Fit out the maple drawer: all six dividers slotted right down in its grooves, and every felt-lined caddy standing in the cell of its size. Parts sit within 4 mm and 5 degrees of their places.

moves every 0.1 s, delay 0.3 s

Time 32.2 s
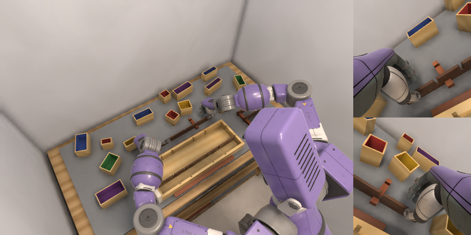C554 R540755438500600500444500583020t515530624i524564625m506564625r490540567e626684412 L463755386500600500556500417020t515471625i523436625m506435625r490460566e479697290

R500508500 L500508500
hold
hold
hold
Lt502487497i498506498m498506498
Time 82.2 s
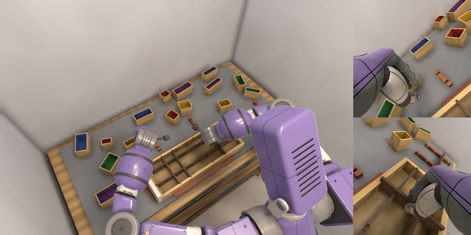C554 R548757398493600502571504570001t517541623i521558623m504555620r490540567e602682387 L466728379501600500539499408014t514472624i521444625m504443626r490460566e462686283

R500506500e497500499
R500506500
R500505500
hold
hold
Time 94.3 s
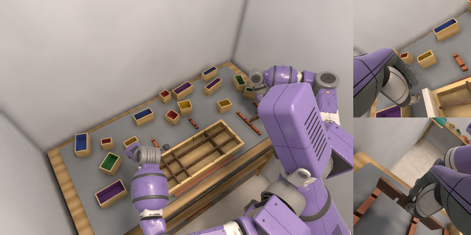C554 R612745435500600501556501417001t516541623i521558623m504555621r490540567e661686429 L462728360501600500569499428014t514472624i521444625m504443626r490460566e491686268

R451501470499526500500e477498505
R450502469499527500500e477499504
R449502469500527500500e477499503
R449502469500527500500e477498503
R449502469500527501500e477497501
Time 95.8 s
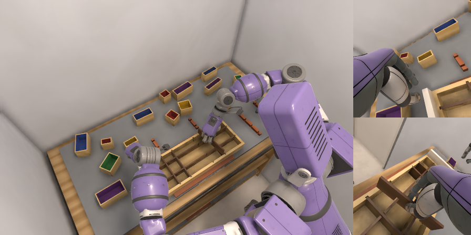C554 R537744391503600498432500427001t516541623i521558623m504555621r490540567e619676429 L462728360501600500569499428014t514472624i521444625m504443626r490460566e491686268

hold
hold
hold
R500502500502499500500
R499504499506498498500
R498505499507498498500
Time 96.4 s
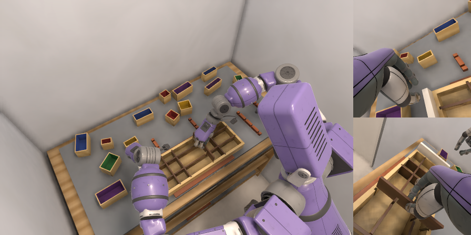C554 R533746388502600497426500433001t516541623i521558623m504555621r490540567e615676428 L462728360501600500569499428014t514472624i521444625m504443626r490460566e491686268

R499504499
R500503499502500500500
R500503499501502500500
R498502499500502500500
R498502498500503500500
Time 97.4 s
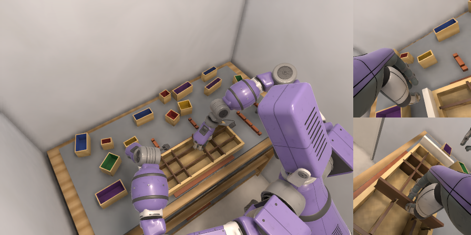C554 R532749387505600504425507434001t516541623i521558623m504556621r490540567e611673426 L462728360501600500569499428014t514472624i521444625m504443626r490460566e491686268

R498502499498497499500
R499503500498499500500
R501503501498501502500
R503503502498502503500
R502502501
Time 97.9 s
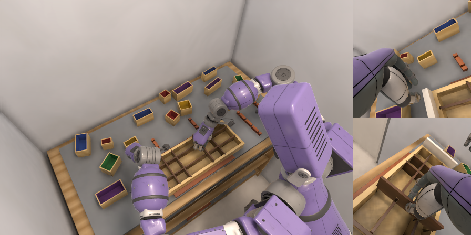C554 R532751387507600501428505431001t516541623i521558623m504555621r490540567e610677427 L462728360501600500569499428014t514472624i521444625m504443626r490460566e491686268

hold
hold
R500501500
R500503500e499497499
R500506500
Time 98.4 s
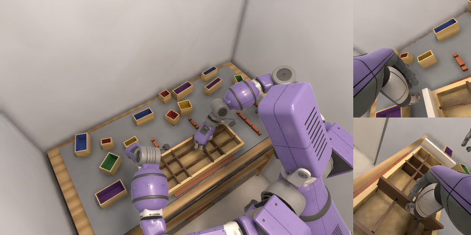C554 R533751388504600499427502432001t516541623i521558623m504555621r490540567e613678428 L462728360501600500569499428014t514472624i521444625m504443626r490460566e491686268

R500506500
R500506500
R500506501
R500506501
R500506500499500501500
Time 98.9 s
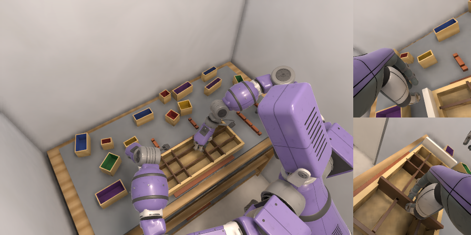C554 R533754388504600499427502432001t516541623i521558623m504555621r490540567e612678428 L462728360501600500569499428014t514472624i521444625m504443626r490460566e491686268

R500506500
R500506500
R500506501
R500506500
R500506500
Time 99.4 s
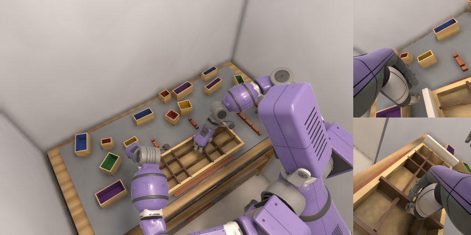C554 R533757388503600498427501432001t516541623i521558623m504555621r490540567e612681428 L462728360501600500569499428014t514472624i521444625m504443626r490460566e491686268

R500506500
R500505500500500501500
hold
hold
Rt498493500i500503500m500504500
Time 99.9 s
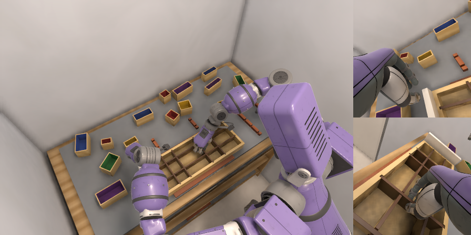C554 R532760388503600498427501432001t516541623i521558623m504555621r490540567e612683428 L462728360501600500569500428014t514472624i521444625m504443626r490460566e491686268

Ri499503500
Rt499493500i499503500m501504500
Rt499492501i499503500m500506503
Rt499495501i500504501m500503502
Ri501501501m500501501
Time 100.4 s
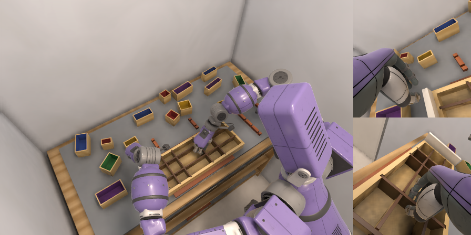C554 R533760388502600498427500432010t515535623i521561623m504559621r490540567e612683428 L462728360501600500569499428014t514472624i521444625m504443626r490460566e491686268

Rt499499501i501498501m500499501
Ri500498500m500499501
Ri500499500
Ri500501501m500500501
Ri500500501
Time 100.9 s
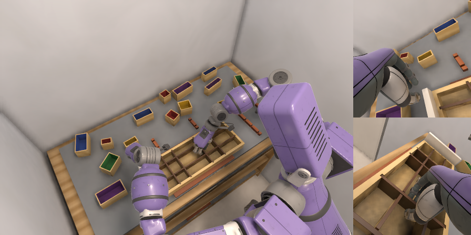C554 R533760388502600498427500432017t513529624i521562624m504562624r490540567e612683428 L462728360501600500569499428014t514472624i521444625m504443626r490460566e491686268

Ri500501501m500501501
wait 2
R500491500t502498500i503504500m502505500
R501481502t502492500i503510500m502510500
R503467506500501500500t501487500i502514500m502515500e511482501 Le500500499
R507459514500502500500t500484500i500516500m501517500e519479502
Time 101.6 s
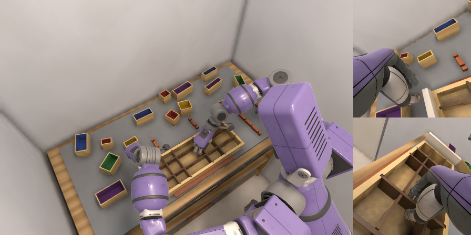C554 R533760388502600498427500432019t513529624i521563625m504562625r490540567e612683428 L462728360501600500569499428014t514472624i521444625m504443626r490460566e491686268

R515463533500505500500t500483500i500517500m500517500e532483505
R525474552500509500500t500482500i500517500m500517500e544495508
R531486566500511500500t500487500i500512500e549503508
R533497568500511500500e545509506
R532502567501511500500e538510503
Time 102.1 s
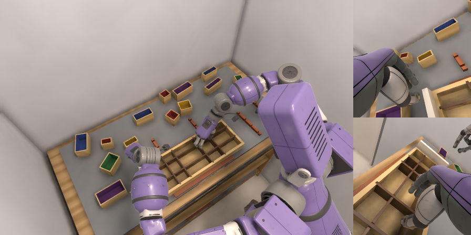C554 R537743397502600498424500436063t515508625i524586625m506587625r490540567e625675430 L462728360501600500569499428014t514472624i521444625m504443626r490460566e491686268

R531503568501511500500e534511501
R533505569501511500500e528511500
R531502566501511500500e522508499
R529506561501510500500e515508499
R524508552501509500500e508508501
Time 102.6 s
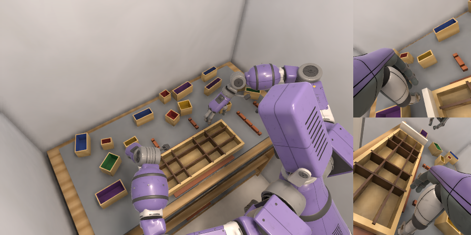C554 R554742432501600498412500452082t515498624i524595625m506595625r490540567e645680432 L462728360501600500569499428014t514472624i521444625m504443626r490460566e491686268

R518510538501507500500
R510511522
R504508510
R501503503501501499500
hold
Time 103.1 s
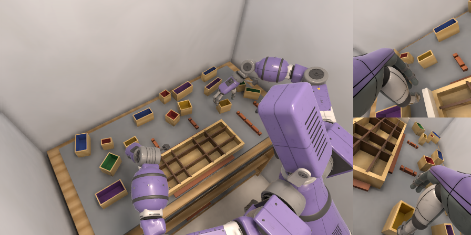C554 R567746458500600499406500466082t515498624i524595625m506595625r490540567e649685431 L462728360501600500569499428014t514472624i521444625m504443626r490460566e491686268

R500499499500500500500
hold
hold
R499504500
R499508500
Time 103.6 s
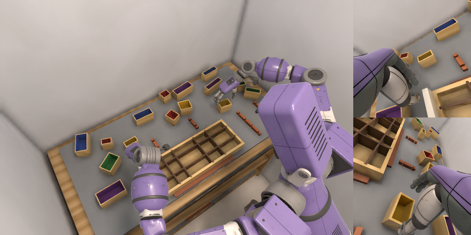C554 R567747459500600500406500467082t515498624i524595625m506595625r490540567e649685432 L462728360501600500569499428014t514472624i521444625m504443626r490460566e491686268

R500514500501500501500
R500517500
R500517499
R500513500
R500507500
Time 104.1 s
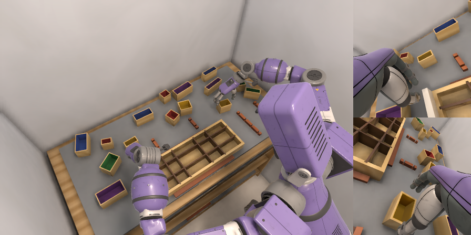C554 R567751459500600500406500467082t515498624i524595625m506595625r490540567e649687432 L462728360501600500569499428014t514472624i521444625m504443626r490460566e491686268

hold
hold
hold
Rt502511501i498492501m497493500
Rt502516502i499492501m497495501
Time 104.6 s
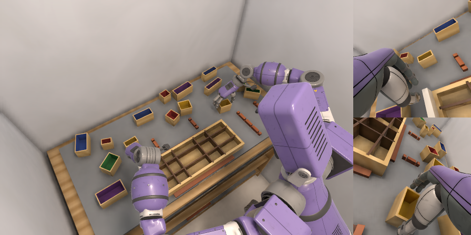C554 R567755459500600500406500467082t515498624i524595625m506595625r490540567e649689432 L462728360501600500569499428014t514472624i521444625m504443626r490460566e491686268

Rt501515502i501492501m497493500
Rt501516500i502492500m499492499
Rt500516500i502492500m499492499
Rt499516499i502492500
Ri502492500m499492499
hold
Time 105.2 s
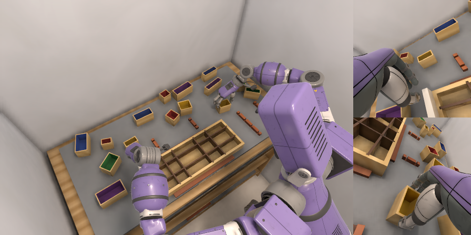C554 R567755459500600501406500467064t516510626i524588626m503589625r490540567e649689432 L462728360501600500569499428014t514472624i521444625m504443626r490460566e491686268

hold
R500493500
R500484500
R499471497e503484499
R498463490
R493462474500498499500
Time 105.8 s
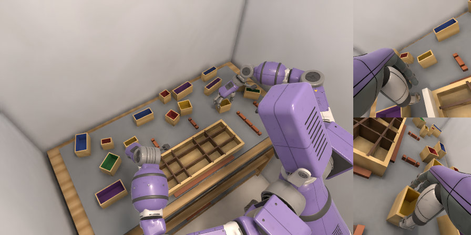C554 R567752459500600500406500467063t515510626i526587626m502589625r490540567e649688432 L462728360501600500569499428014t514472624i521444625m504443626r490460566e491686268

R490469456499497499500
R487480444499496499500
R486491439499496499500e501489498
R485499436499496499500e495489499
R485502437500496500500e491487499
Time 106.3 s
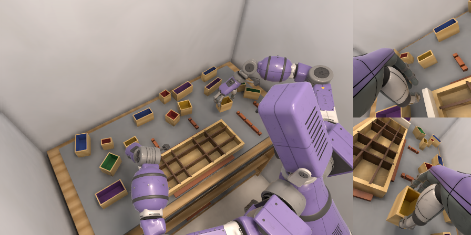C554 R563737443500600500407500463063t515510626i526587626m502589625r490540567e653680430 L462728360501600500569499428014t514472624i521444625m504443626r490460566e491686268

R485502437500496500500e486488500
R485501436499495499500e478486500
R485501436499495499500e472483499
R485503438499496499500e466482497
R486505442499496500500e465483496
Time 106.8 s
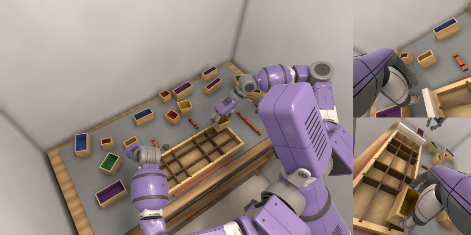C554 R555737410502600500410502456063t515510626i526587626m502589625r490540567e647673430 L462727360501600500569500428014t514472624i521444625m504443626r490460566e491686268

R489507452499497500500
R493509466499498500500e475496497
R495509480e485506501
R498506491e493509502
R499502498
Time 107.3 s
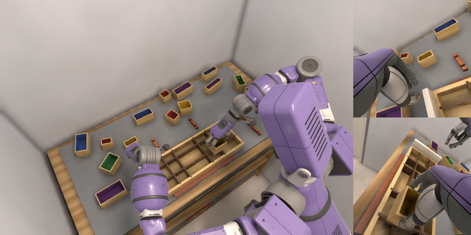C554 R549740384503600500413503451063t515510626i526587626m502589625r490540567e630665428 L462728360501600500569499428014t514472624i521444625m504443626r490460566e491686268

hold
hold
R500500500501499500500
R501502498505498501500
R501504496509497503500
R501505496507498502500
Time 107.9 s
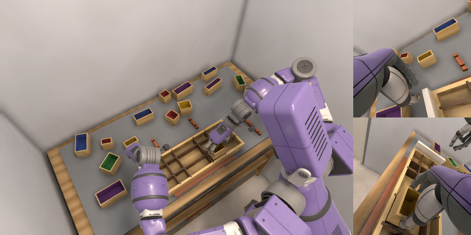C554 R548741382503600500413502450063t515510626i526587626m502589625r490540567e628668429 L462728360501600500569499428014t514472624i521444625m504443626r490460566e491686268

R500505498504499501500
R500505499
R500504498500500500500
R500504498499500500500
R500505499498500500500
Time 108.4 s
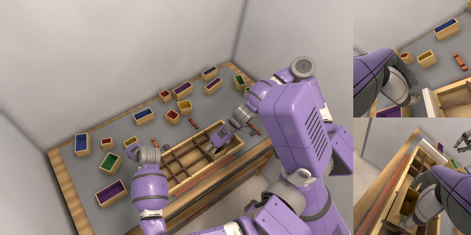C554 R548744381500600509415505448063t515510626i526587626m502589625r490540567e625665428 L462728360501600500569499428014t514472624i521444625m504443626r490460566e491686268

R500505502497500500500
R500505503496500500500
R500505504496500500500
R500506503497500500500
R500506502
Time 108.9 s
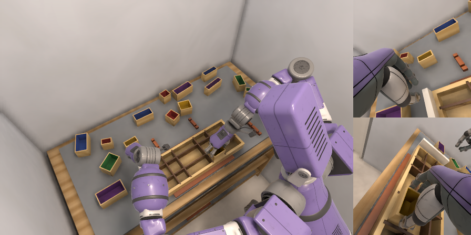C554 R548746381500600505415503448063t515510626i526587626m502589625r490540567e626668428 L462728360501600500569499428014t514472624i521444625m504443626r490460566e491686268

R500506500499500500500e498501500
R500506500
R500506500
R500506500
R500505501
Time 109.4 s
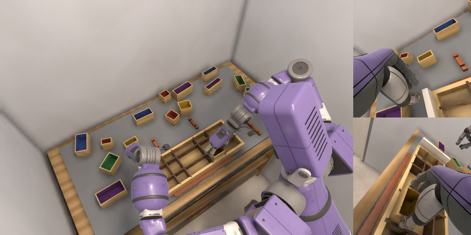C554 R548749381500600502415501448063t515510626i526587626m502589625r490540567e626670429 L462728360501600500569500428014t514472624i521444625m504443626r490460566e491686268

R500506501
R500506500499500500500
R500506500
R500506500
R500504501
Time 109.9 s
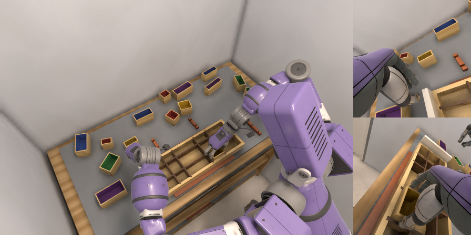C554 R548752381500600501415501448063t515510626i526587626m502589625r490540567e625672430 L462728360501600500569499428014t514472624i521444625m504443626r490460566e491686268

R500502500
hold
hold
Rt498499501i500503500m500508500
Rt498503501i500505500
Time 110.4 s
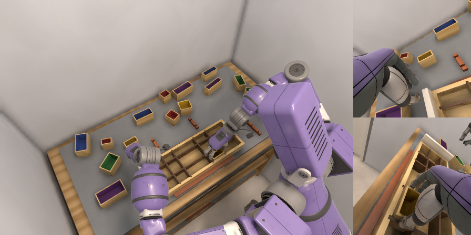C554 R548754382500600501415501448063t515510626i526587626m502588625r490540567e625673430 L462728360501600500569499428014t514472624i521444625m504443626r490460566e491686268

Rt498503501i500505500m500508500
Rt498501500i500504500m500505500
Rt498497500m500501500
Rt498492499i501502500m500499500
Rt499491498m500498500
Rt499490498i498502500m501499500
Rt499491498i496502500m501500500
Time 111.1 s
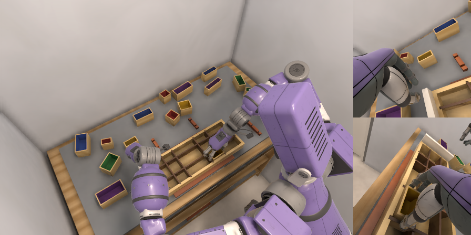C554 R548754381500600501415501448074t512507627i527594626m502598625r490540567e625673430 L462728360501600500569499428014t514472624i521444625m504443626r490460566e491686268

Rt499492498i496501499
Rt500494498i497501499m501501500
Rt500496499i498501499
hold
R500496500t500499500i499500500
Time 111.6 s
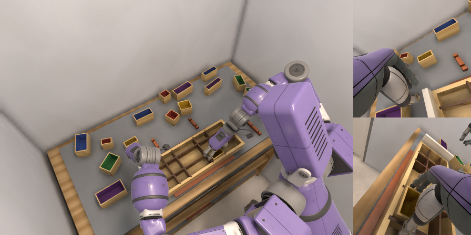C554 R548754382500600501415501448088t510493624i523596626m503597625r490540567e625673430 L462728360501600500569499428014t514472624i521444625m504443626r490460566e491686268

R500491500
R500484500
R500481500
R500482500t500499500e504489497
R500488500
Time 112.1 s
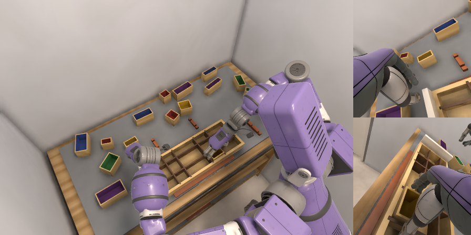C554 R548752382500600501415501448092t510490623i521597625m504597625r490540567e626672430 L462728360501600500569499428014t514472624i521444625m504443626r490460566e491686268

R500494500
hold
hold
R500500500
R500500501t505505501i503497500m503497500
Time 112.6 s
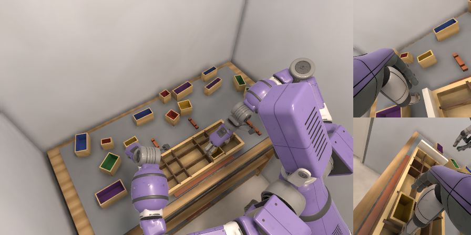C554 R548745382500600501415501448093t510490623i521597625m504597625r490540567e628668429 L462728360501600500569499428014t514472624i521444625m504443626r490460566e491686268

R500500508500503500500t505511501i503491500m503491500
R501500518500507500500t504514501i502488500m502488500
R502499532500511500500t501512500i500488500m500488500
R502499543500515500500t500512500i500489500m500489500
R502499553500518500500t500512500i500495500m500495500e527513504
R503500558500520500500t500501500i500499500m500499500
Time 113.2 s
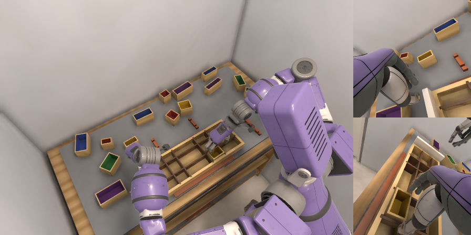C554 R549745388501600501410501456066t515504624i524584625m506585625r490540567e632669429 L462728360501600500569499428014t514472624i521444625m504443626r490460566e491686268

R504500563500522500500t500504500i500497500m500497500r500500499
R503499562500522500500t500501500i500498500m500498500
R503499562500522500500t500503500
R503499563501522500500t501510499i499496499m500496499r500500498e508500499
R503499562501521500500t500502500i500499500m500499500r500500501e504498499
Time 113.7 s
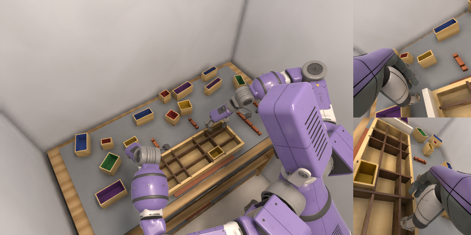C554 R550744418501600500401501490049t515513624i524577625m506578625r490540566e645675431 L462728360501600500569500428014t514472624i521444625m504443626r490460566e491686268

R503498563501522500500i500501500m500501500r500500501e499504501
R503499563501522500500e499509502
R503500563501522500500
R503500561500522500500i500501500
R502499562501522500500
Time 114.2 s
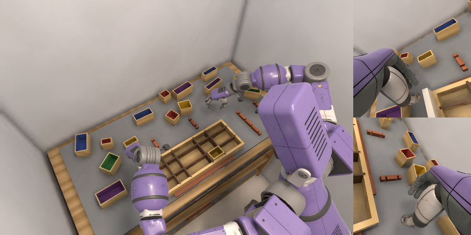C554 R552744450501600500404501529046t515516624i524577625m506578625r490540566e646677431 L462728360501600500569500428014t514472624i521444625m504443626r490460566e491686268

R502499562501522500500
R502500562501521500500
R502502554501519500500e472505500
R501505545501516500500e472507499
R500507531501511500500e478509499
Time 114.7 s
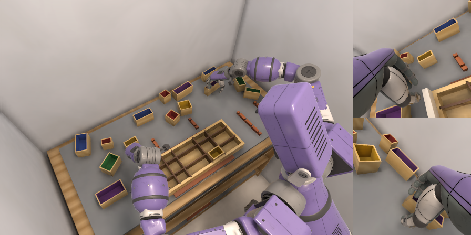C554 R555744482501600499422501562047t515516624i524578625m506578625r490540566e637680432 L462728360501600500569500428014t514472624i521444625m504443626r490460566e491686268

R500510519501507500500e484509500
R499506509
R500503503
hold
hold
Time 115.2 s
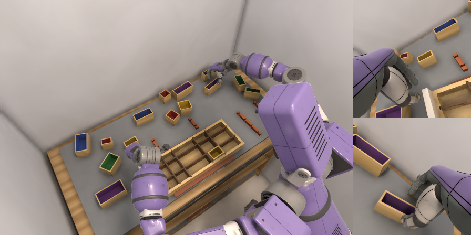C554 R555747497500600499435501576047t515516624i524578625m506578625r490540566e627684432 L462728360501600500569499428014t514472624i521444625m504443626r490460566e491686268

R499504500
R499508500
R499513500
R500516500
R500516500
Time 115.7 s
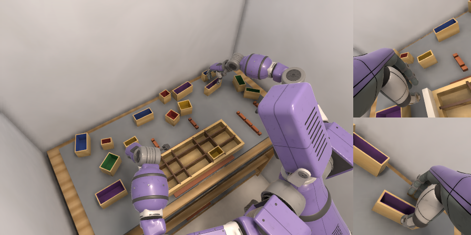C554 R555749497500600500434501575047t515516624i524578625m506578625r490540566e627685432 L462728360501600500569499428014t514472624i521444625m504443626r490460566e491686268

R500513500
R499507500
hold
R500500500
hold
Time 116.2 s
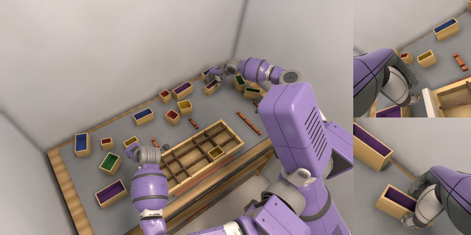C554 R555755497500600500434501575047t515516624i524578625m506578625r490540566e626688432 L462728360501600500569499428014t514472624i521444625m504443626r490460566e491686268

Rt501508500i498496501m498496501
Rt500508501i499497501
Rt501515498i500492499m498493498
Rt501515498i500492499m499493498
Rt502515497i500492499m499493498
Rt501514497i500493498m500493497
Rt500514497
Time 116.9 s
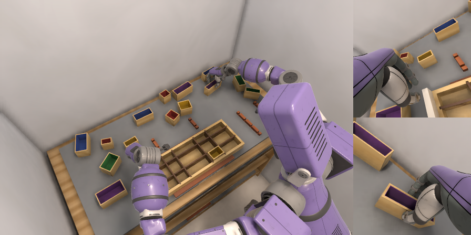C554 R555755497500600500434500575030t516527624i523572625m504572625r490540566e626688432 L462728360501600500569499428014t514472624i521444625m504443626r490460566e491686268

Rt499514497m500493498
Rt498515497i500493499
hold
hold
hold
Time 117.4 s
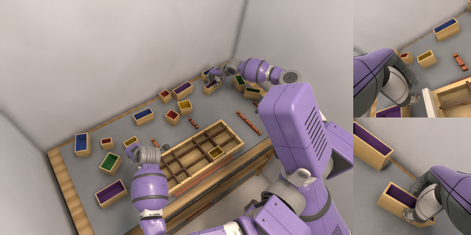C554 R555755497500600500434500575028t516528625i523571625m503571624r490540566e626688432 L462728360501600500569499428014t514472624i521444625m504443626r490460566e491686268

R500492500
R499481499
R498468495
R495460487500501500500e509474499
R488461470500502500500e510467496
